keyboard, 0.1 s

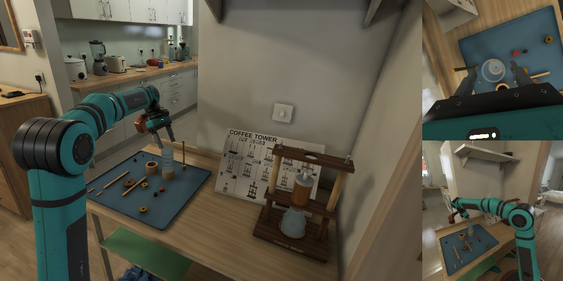R -184 476 927, 37 91 -21, -50 0 -86, 73. Base. Camera 676, 2 44 90, 100 -4 0

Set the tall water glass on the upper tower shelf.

-
